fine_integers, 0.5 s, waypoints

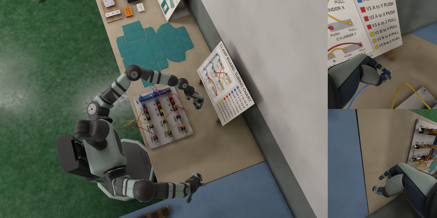R 496 -344 940, 64 -38 -67, -18 78 -60, 13, tips 13 22 105, 13 58 106, 5 36 62, -8 34 56. L 646 84 932, -18 -60 -78, -98 8 16, 3, tips 13 -29 105, 13 -51 106, 6 -38 54, -9 -35 49. Base. Camera 316 -376 2408, 8 33 -94, 94 -33 -4
49599,-34406,94010,-5075,23796,-7279,1273,1268,2166,10466,1300,5763,10562,539,3633,6229,-812,3361,5566,64612,8376,93208,17639,-18021,4266,300,1325,-2881,10464,1288,-5109,10605,569,-3772,5421,-876,-3521,4894,0,0,0

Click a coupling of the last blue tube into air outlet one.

49643,-34439,93991,-5085,23811,-7279,1312,1269,2190,10437,1219,5757,10600,536,3616,6151,-810,3427,5596,65120,8603,95242,18479,-17572,3592,0,1443,-3617,10246,1388,-4309,10405,568,-3770,5518,-874,-3524,4886,-5,-3,0
